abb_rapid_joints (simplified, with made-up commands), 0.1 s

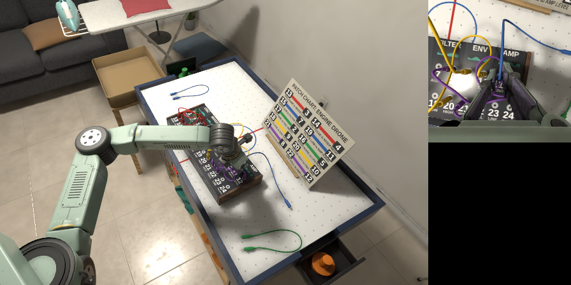R joints -50 91 85 103 103 78 -44, 823 -29 847, 38 -6 -92, -17 -99 -1, 11. Torso joints 613. Base. Camera 348 -314 1660, 47 41 -78, 66 -75 0
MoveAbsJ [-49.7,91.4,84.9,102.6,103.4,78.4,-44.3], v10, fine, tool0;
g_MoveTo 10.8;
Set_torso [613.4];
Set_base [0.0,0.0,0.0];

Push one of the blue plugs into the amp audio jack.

MoveAbsJ [-49.4,91.3,85.1,102.2,103.0,78.7,-44.1], v20, fine, tool0;
g_MoveTo 1.0;
Set_base [0.2,-0.1,0.0];
